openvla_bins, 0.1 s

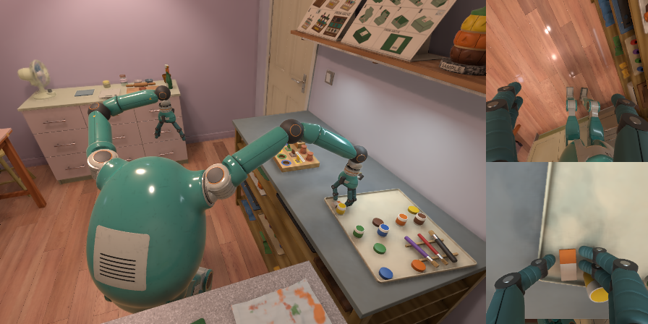R 433 173 1124, -11 87 48, 45 48 -75, 33, tips 0 -26 145, 12 25 146, -12 24 146. L -385 -135 1336, -1 83 56, 98 13 -17, 126, tips 0 75 145, 12 -74 147, -12 -74 147. Base. Camera 796, 1 -83 -56

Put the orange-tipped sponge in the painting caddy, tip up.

127 128 128 128 128 128 69 128 128 128 128 128 128 128 128 128 128 128 128 128 128 128 255 128 128 128 128 128 128 128 128 128 128 128 128
